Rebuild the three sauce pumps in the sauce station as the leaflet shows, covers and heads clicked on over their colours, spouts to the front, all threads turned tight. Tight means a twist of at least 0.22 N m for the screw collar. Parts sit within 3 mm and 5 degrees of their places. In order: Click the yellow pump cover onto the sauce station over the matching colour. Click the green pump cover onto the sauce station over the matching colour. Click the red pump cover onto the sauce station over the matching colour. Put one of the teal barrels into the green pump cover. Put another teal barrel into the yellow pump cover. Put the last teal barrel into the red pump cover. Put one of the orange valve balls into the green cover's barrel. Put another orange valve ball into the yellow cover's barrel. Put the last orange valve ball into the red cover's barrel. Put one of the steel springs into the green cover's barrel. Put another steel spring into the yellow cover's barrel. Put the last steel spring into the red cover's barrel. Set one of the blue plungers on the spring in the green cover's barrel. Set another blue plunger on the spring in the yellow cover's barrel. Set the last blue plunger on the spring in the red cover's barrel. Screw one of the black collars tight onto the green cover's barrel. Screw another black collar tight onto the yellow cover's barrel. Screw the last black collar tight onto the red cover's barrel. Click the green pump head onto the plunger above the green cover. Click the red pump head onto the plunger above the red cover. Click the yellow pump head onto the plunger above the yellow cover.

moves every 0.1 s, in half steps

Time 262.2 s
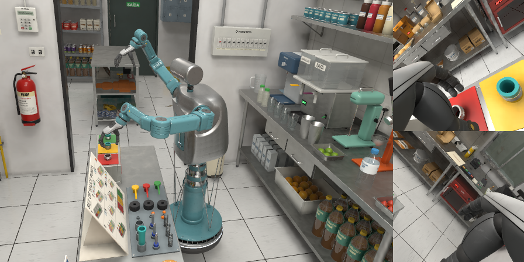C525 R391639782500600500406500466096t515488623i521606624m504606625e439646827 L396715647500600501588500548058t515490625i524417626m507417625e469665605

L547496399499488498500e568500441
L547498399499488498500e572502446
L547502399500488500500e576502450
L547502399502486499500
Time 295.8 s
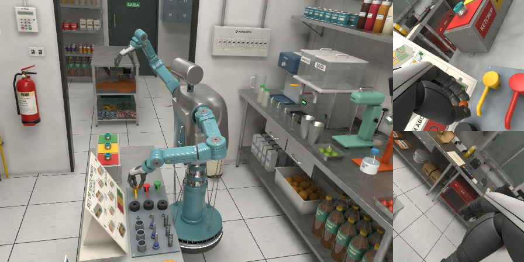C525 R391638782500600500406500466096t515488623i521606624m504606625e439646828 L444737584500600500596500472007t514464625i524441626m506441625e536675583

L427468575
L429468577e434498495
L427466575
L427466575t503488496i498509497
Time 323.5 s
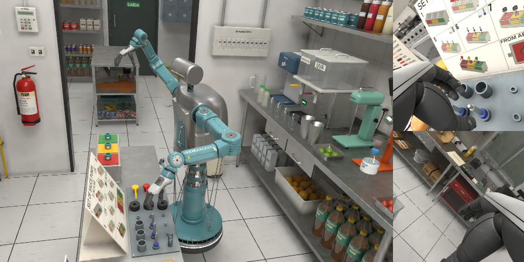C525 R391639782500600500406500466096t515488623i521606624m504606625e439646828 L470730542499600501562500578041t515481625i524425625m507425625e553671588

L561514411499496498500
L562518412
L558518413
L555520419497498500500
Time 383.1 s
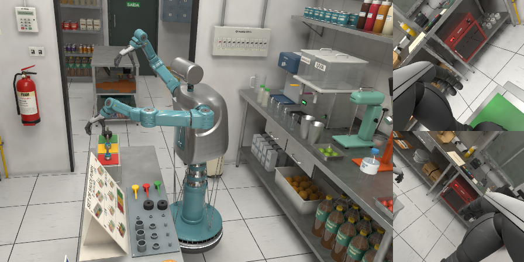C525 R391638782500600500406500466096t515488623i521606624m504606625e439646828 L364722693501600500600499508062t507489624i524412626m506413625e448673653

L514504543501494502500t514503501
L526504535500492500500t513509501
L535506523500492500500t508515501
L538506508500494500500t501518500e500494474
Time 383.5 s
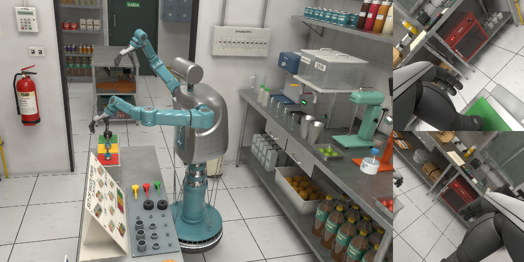C525 R391639782500600500406500466096t515488623i521606624m504606625e439646828 L368722701500600500599500513060t525488625i524412626m506413625e448672655

L535504489500494500500t497515500
L532502479500494500500t496512499
L524502470t494508499
L515502464499496498500t493503500
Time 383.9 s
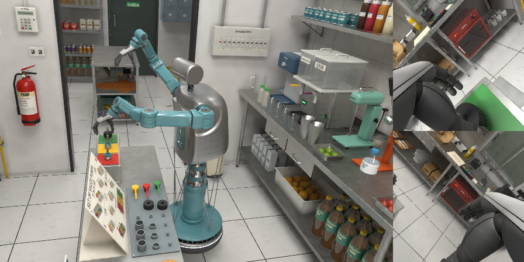C525 R391638782500600500406500466096t515488623i521606624m504606625e439646828 L374722696500600500599500516075t524503624i524412626m506413625e448671647

L501504463499494498500t491498500
L489502465500494500500t490494500
L479502468500494500500t490491500
L468502477500494500500t493488500
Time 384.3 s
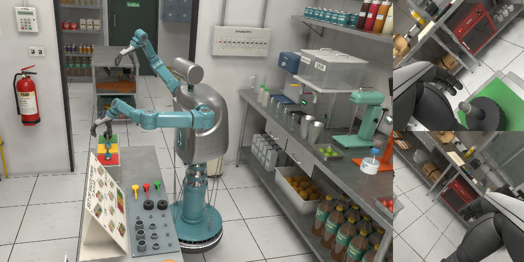C525 R392638782500600500406500466096t515488623i521606624m504606625e439646828 L372722689500600500598500521073t510501623i524412626m506413625e449672643

L465502495500496500500t498489500
L468500508500494500500t503490501
L474500519500494500500t505492501
L479502528500494500500t508495501
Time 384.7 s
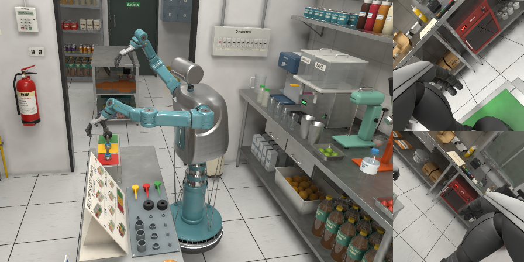C525 R391638782500600500406500466096t515488623i521606624m504606625e439646828 L365722690501600500597499525061t507489624i524412626m506413625e448672651

L491502536501494502500t509499501
L503502539500494503500t510503501
L515504537500494500500t510508501
L527506532500494500500t509513501
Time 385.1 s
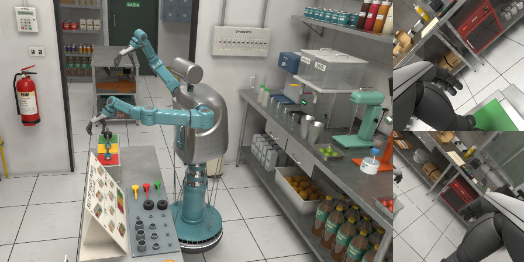C525 R391639782500600500406500466096t515488623i521606624m504606625e439646828 L365722697500600501596500529052t519480624i524412626m506413625e448672658

L536506522500494500500t505518501e500494484
L539506504t499519500
L535506486498496501500t495516499
L531504477499494498500t493512499
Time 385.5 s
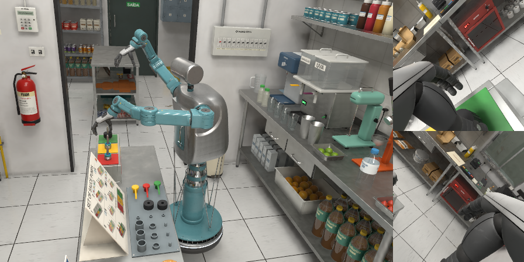C525 R391639782500600500406500466096t515488623i521606624m504606625e439646828 L372723698499600500595500531070t526497624i524412626m506413625e448671653

L521502469499494498500t492506499
L512502464500494500500t491500500
L501502463t490496500
L488502463500496500500t490492500
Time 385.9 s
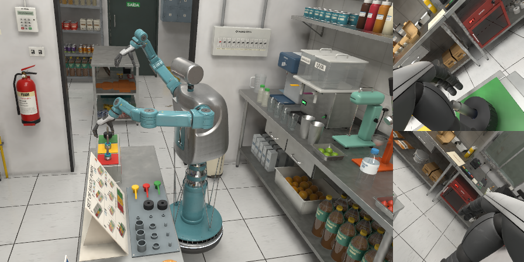C525 R392638782500600500406500466096t515488623i521606624m504606625e439646828 L375723691500600500593500536077t515505624i524412626m506413625e449672646

L476502471500494500500t493490500
L468502480500494500500t498489500
L468502496500494500500t503490500
L471500509500494500500t506492501
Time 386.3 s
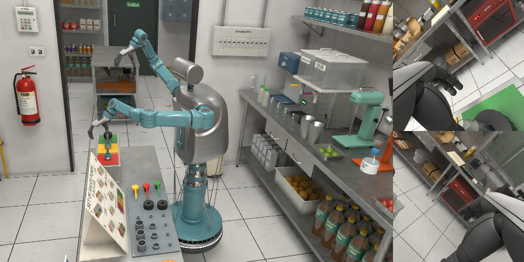C525 R391638782500600500406500466096t515488623i521606624m504606625e439646828 L368723687500600500592500540066t507494623i524412626m506413625e448672649

L474500522500494500500t507494501
L481502531500494500500t509497501
L494504536500494500500t510501501
L505504540500494500500t510505501
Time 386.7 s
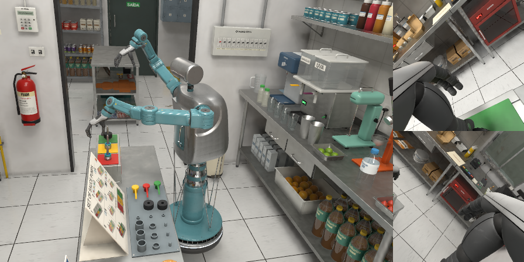C525 R391638782500600500406500466096t515488623i521606624m504606625e439646828 L365723691501600500590499543055t511483623i524412626m506413625e448673659

L518504537500494500500t509510501
L528506531498494501500t505515501
L537506519498496501500t500519501e499494477
L540504501500496500500t494519500
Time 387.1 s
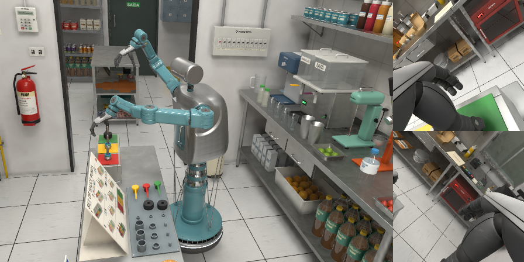C525 R391639782500600500406500466096t515488623i521606624m504606625e439646828 L370723697500600500588500547064t526492625i524412626m506413625e448672661

L535502486500494500500t493514499
L532502479t492508499
L535506492499498498500t491502499
L535510508t490497500
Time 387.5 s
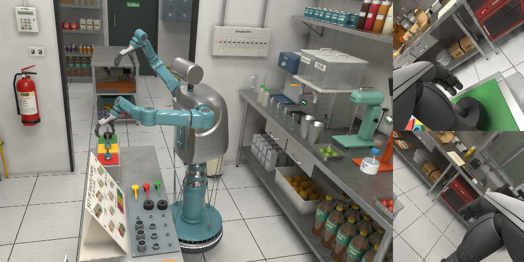C525 R391638782500600500406500466096t515488623i521606624m504606625e439646828 L377724695500600500587500550075t517503624i524412626m506413625e448672653

L523508512t494494500
Lt499492501
hold
hold
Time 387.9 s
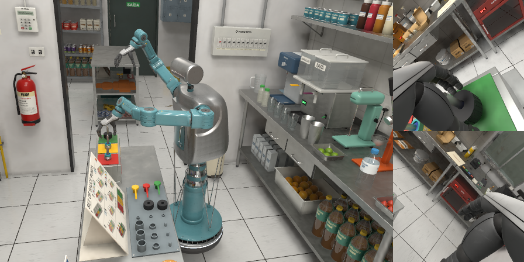C525 R391638782500600500406500466096t515488623i521606624m504606625e439646828 L379725696500600500587500550068t514495624i524412626m506413625e448672652

Lt501497500i500502500m500503500
Lt501496500i500504500m500505500
Lt501496500
Lt500495500i500504500m500505500
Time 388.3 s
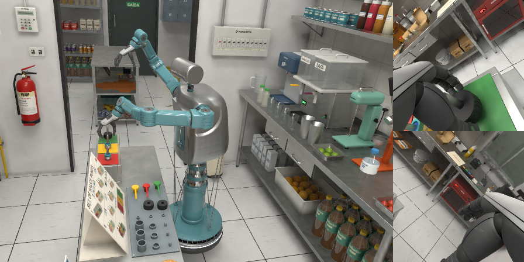C525 R391638782500600500406500466096t515488623i521606624m504606625e439646828 L379725696500600500587500549060t515492624i524416626m506417625e448672652

Lt500495500i500504500m500505500
Li500505500m500505500
Lt500496500i500505500m500505500
Lt500496500i500505500m500505500
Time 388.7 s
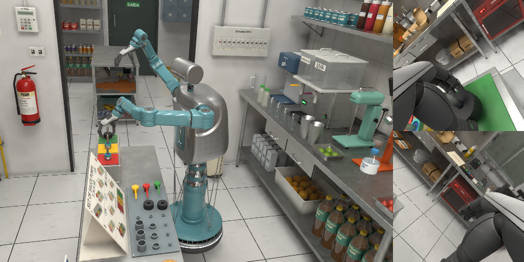C525 R391638782500600500406500466096t515488623i521606624m504606625e439646828 L379725696500600500587500549051t515487624i524421626m506423625e448672652

Lt500496500i500505500m500505500
Lt500501500i500506500m500505500
L500500500i500506500m500505500
Li500503500m500499500
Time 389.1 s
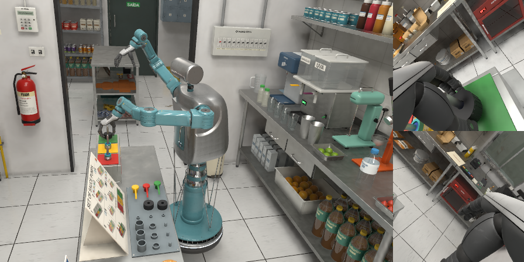C525 R391639782500600500406500466096t515488623i521606624m504606625e439646828 L379725696500600500587500550045t515488624i524426626m506428625e448672652

Lt501487499i499506499m500505499
Lt502474495i498511497m500510496
L501500502500502500500t503465491i498516495m500515494
L501500502500514500500i498517496
L498500501501528502500t502467491i498519495m499516495
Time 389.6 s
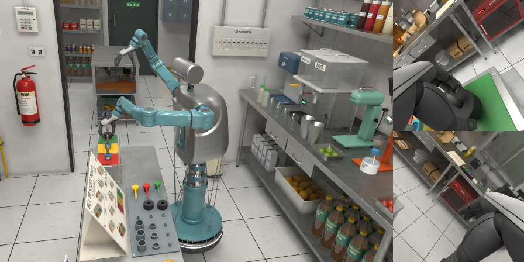C525 R391639782500600500406500466096t515488623i521606624m504606625e439646828 L379725696500600500589500546041t515484624i524427625m506428625e448672651

L498500501501534502500
L498500501500536500500t503467491
L500500500500536500500
L501500502500536500500
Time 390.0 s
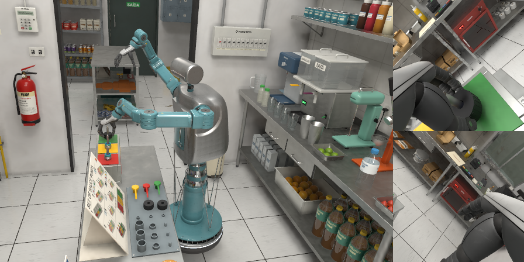C525 R391638782500600500406500466096t515488623i521606624m504606625e439646828 L379725696500600500598500522041t515484624i524427625m505429625e449673644

L501500502500536500500
L500500503500536500500
L500500503500534500500
L501500502501536502500
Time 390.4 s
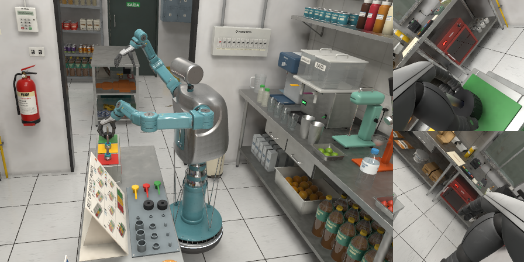C525 R391638782500600500406500466096t515488623i521606624m504606625e439646828 L379725696500600499600500496041t518484624i523427625m505430625e450674639

L503500503503536500500t498467491
L501498504502536499500
L502498506500528500500t494467491m501514495
L504500505501520502500
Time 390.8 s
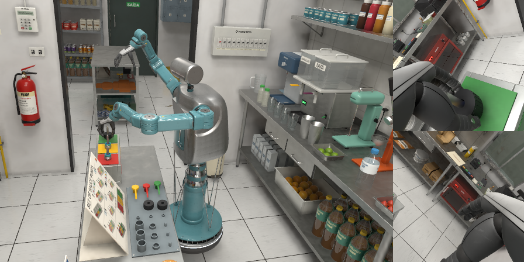C525 R391639782500600500406500466096t515488623i521606624m504606625e439646828 L379725696500600500597500474040t521484624i523426625m504430625e451675635

L504498505501516502500
L501500502500498500500t491467490
hold
Lt490467490i499519495m502514495
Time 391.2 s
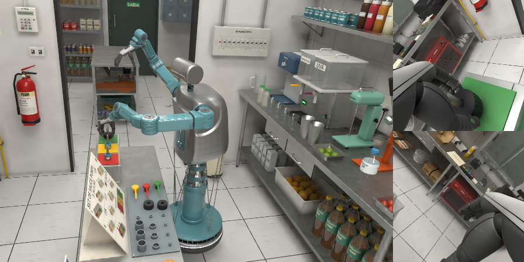C525 R391638782500600500406500466096t515488623i521606624m504606625e439646828 L379725696500600500596500473040t520483624i523426625m504430625e451675635

L500500500
Lt490467490
Lt496476494i499514497m501511496
L501498502t496491499i500505499m500504499
Lt500501500i500499500m500499500
L501496502t499501500i500499500
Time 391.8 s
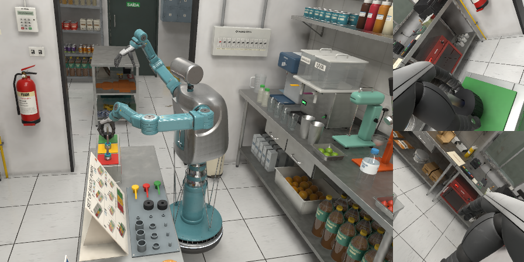C525 R391639782500600500406500466096t515488623i521606624m504606625e439646828 L379725696500600500596500473042t521485625i524426625m504429625e451675635

L501490502500502500500t499502500i499498500m500498500
L502472499500498500500t499502500i499498500m500498500
L503450497500494500500t499504500i500494500m500493500
L508434488500490500500t497508500i500490500m501486499
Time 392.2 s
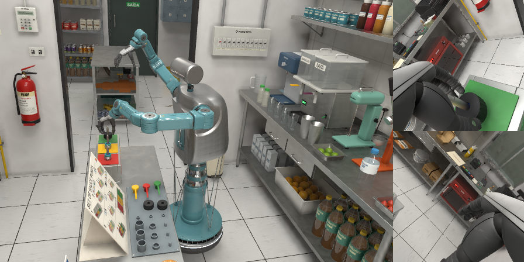C525 R391639782500600500406500466096t515488623i521606624m504606625e439646828 L379719696500600500597500475048t520487625i523422626m504425626e451672635

L515430477500488500500t496508500i500489500m501485500
L524434460500486500500t496506500m502490500e515458464
L535444445499484498500t497502500e525462448
L546458431499484498500m501500500e532472438
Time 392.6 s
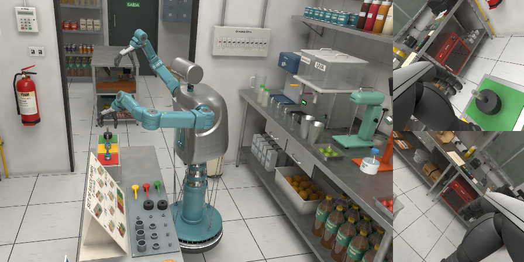C525 R391639782500600500406500466096t515488623i521606624m504606625e439646828 L384705688499600500599500485068t516495625i523412626m506411625e454664627

L554472421500484500500e541482427
L560488412502482499500e552492418
L561500408500480497500
L562512405499480498500
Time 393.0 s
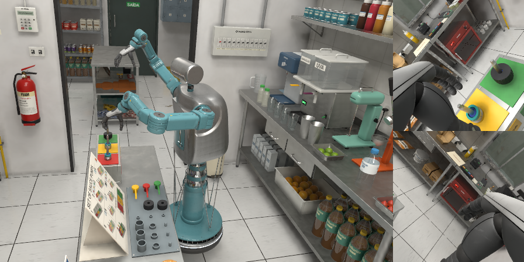C525 R391639782500600500406500466096t515488623i521606624m504606625e439646828 L396702670499600500600501498068t516495625i523412626m506412625e465662611

L563516407499480498500
L563518407500480497500
L563520407500482497500e578508438
L561520408499482498500e582508442
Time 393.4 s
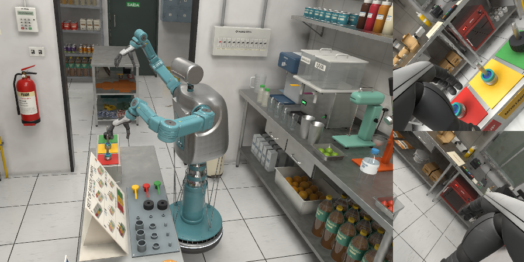C525 R391638782500600500406500466096t515488623i521606624m504606625e439646828 L409705650500600500599500512068t516495625i523412626m506412625e480665596

L561518408499480498500e584508451
L561520408499480498500
L563518409500482500500
L563518409502482499500
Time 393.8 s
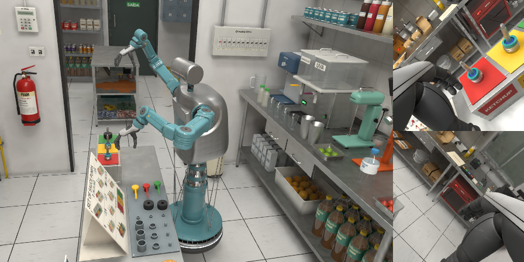C525 R391638782500600500406500466096t515488623i521606624m504606625e439646828 L423709630499600500597501526068t516495625i523412626m506412625e500668586

L561518408500480497500
L561518408499480498500
L561518408499480498500
L561520408500480500500
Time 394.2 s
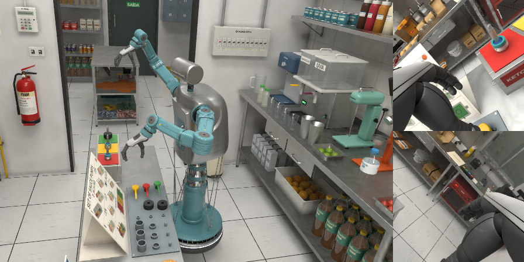C525 R391639782500600500406500466096t515488623i521606624m504606625e439646828 L436713610500600500592500540068t516495625i523412626m506412625e521670582

L561524408500482500500
L561530411499482498500
L560536412499480498500
L555544419500480500500
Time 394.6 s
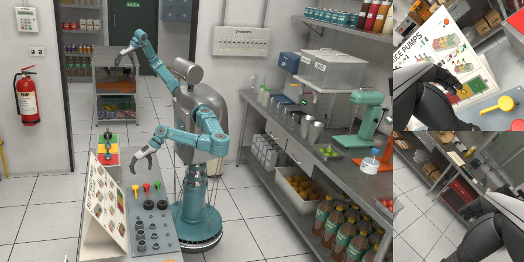C525 R391638782500600500406500466096t515488623i521606624m504606625e439646828 L449719591500600500585500552068t516495625i523412626m506412625e541671584

L550552425500482500500
L542564437500484500500
L535574448500482500500
L526580463500484500500
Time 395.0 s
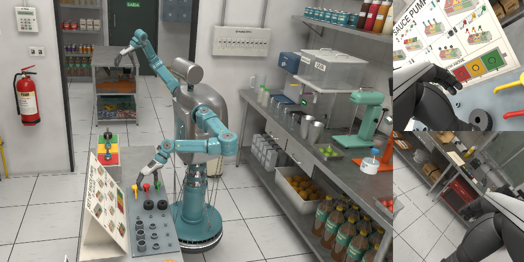C525 R391638782500600500406500466096t515488623i521606624m504606625e439646828 L457731578500600500579500562068t516495625i523412626m506412625e549671586

L516578476499486498500
L508564488499488498500
L502546496498492501500
L500524500
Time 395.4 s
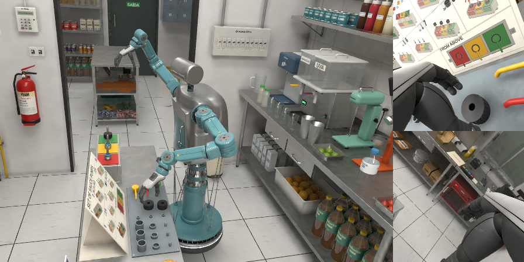C525 R391639782500600500406500466096t515488623i521606624m504606625e439646828 L460747574500600500572500569068t516495625i523412626m506412625e547673586

L500508500
hold
hold
L496514498t500498500i500502500m500503500
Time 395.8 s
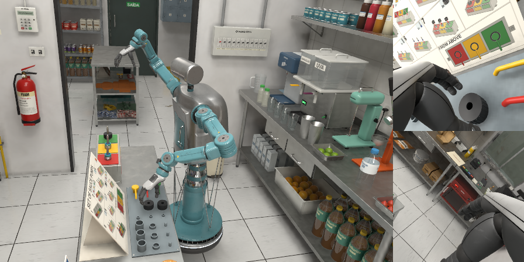C525 R391638782500600500406500466096t515488623i521606624m504606625e439646828 L460748574500600500572500570068t516495625i523412626m506412625e547673586

L493530498t500496500i500504500m500505500
L494534499m500505500
L497528500t499496500i500504500m500505500
L500518500t499496500i500504500m500505500
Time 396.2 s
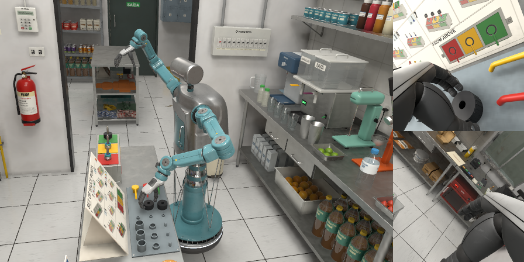C525 R391639782500600500406500466096t515488623i521606624m504606625e439646828 L459754573500600500572500569060t516491625i523416626m506417625e543675585

L500512500i500504500m500505500
Lt500496500i500505500m500505500
L500502500t500496500i500505500m500505500
Lt500496500i501505500m500505500
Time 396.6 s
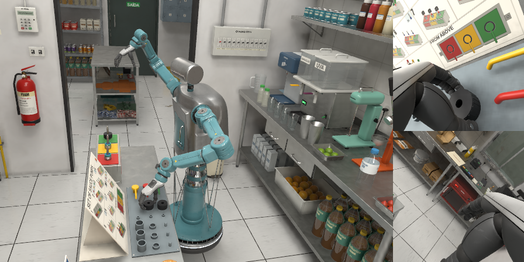C525 R391638782500600500406500466096t515488623i521606624m504606625e439646828 L459755573500600500572500569050t515487625i523421626m506423626e543675585

Lt500496500i501505500m500505500
Lt500496500i500505500m500502500
Lt500501500i500506500m500500499
Lt500496499i499502499m500503499
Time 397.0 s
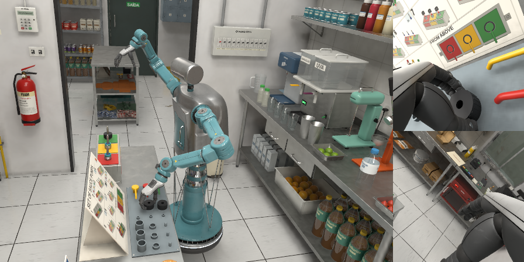C525 R391638782500600500406500466096t515488623i521606624m504606625e439646828 L459755573500600500572500569045t515486625i524426626m506425626e543675585

L500496500t501487498i499505499m500507498
L498480501t502476496i499509498m500511497
L495462507t502475495i499511498m500512497
L479446525t502475495i499512498m500513497
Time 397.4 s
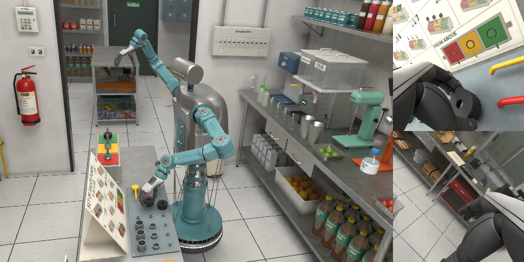C525 R391638782500600500406500466096t515488623i521606624m504606625e439646828 L458750575500600500572500570042t515484624i524426625m507427625e544674585

L463438543i499513498
L450438562t501476495m499513496
L442440571
L439442577502500499500
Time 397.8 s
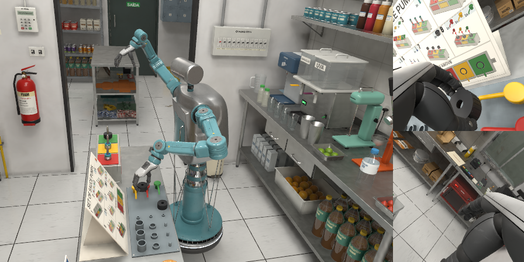C525 R391638782500600500406500466096t515488623i521606624m504606625e439646828 L447737588500600500572500570042t515484624i524427626m506427625e536675583

L439446577
L437448578e408500495
L437452581e402496501
L437452581e394492510
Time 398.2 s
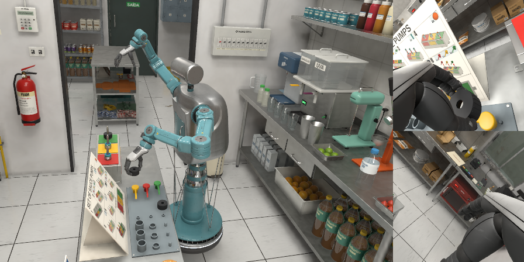C525 R391638782500600500406500466096t515488623i521606624m504606625e439646828 L434726605500600500572500570042t515484624i524427626m506427625e517675582

L436452579
L436450579
L437452581
L437452581
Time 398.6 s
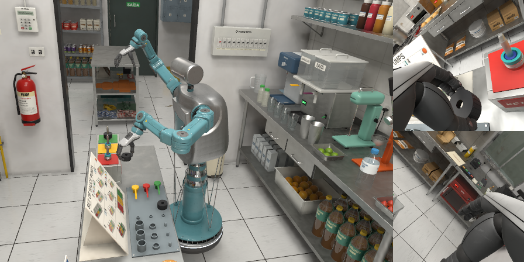C525 R391638782500600500406500466096t515488623i521606624m504606625e439646828 L421715622500600500572500570042t515484624i524427626m506427625e494673588

L436452579e405474548
L436452579e409468557
L437452581
L437452581
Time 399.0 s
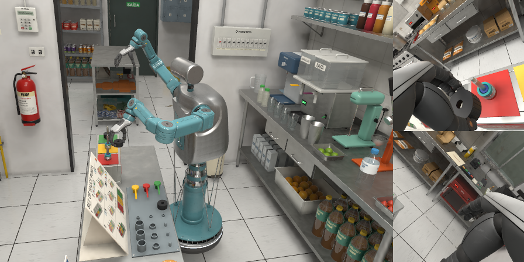C525 R391638782500600500406500466096t515488623i521606624m504606625e439646828 L407705640501600500572499570042t515484624i524427626m506427625e475668600

L437454581e429460574
L434456580e437448581
L435460582e444456586
L440470578
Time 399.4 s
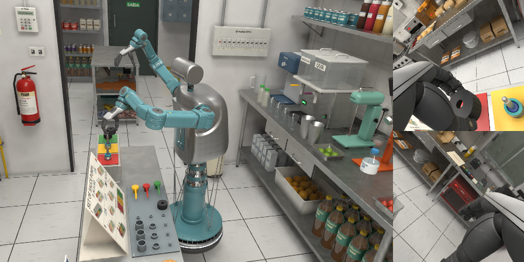C525 R391638782500600500406500466096t515488623i521606624m504606625e439646828 L394696657501600500572499570042t515484624i524427626m506427625e461659617

L445482569
L461502547
L478516526
L492516509
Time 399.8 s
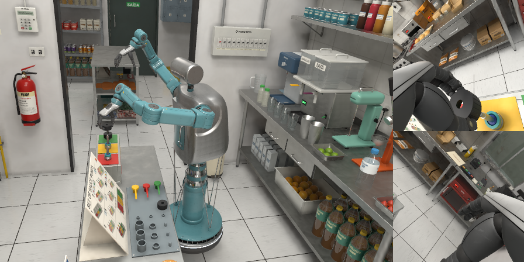C525 R391639782500600500406500466096t515488623i521606624m504606625e439646828 L386697666501600500572499570042t515484624i524427626m506427625e454658630

hold
hold
L500500500
L500504500
L501526502498500501500
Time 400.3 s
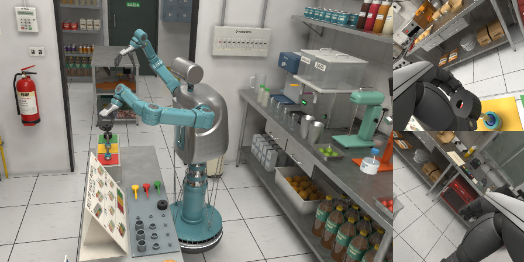C525 R391638782500600500406500466096t515488623i521606624m504606625e439646828 L386698666500600500572500570042t515484624i524427626m506427625e454659630

L503548500
L503558500
L503558500e497524497
L500546500
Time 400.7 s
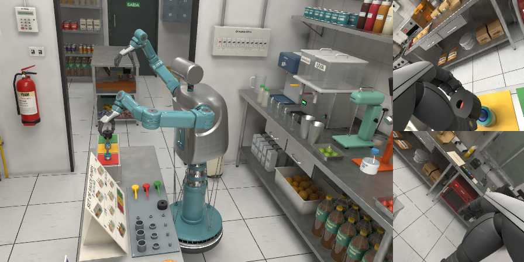C525 R391639782500600500406500466096t515488623i521606624m504606625e439646828 L387709666500600499572501570042t515484624i524427626m506427625e454665629

L500532500
L500526500
L500528500
L500530500
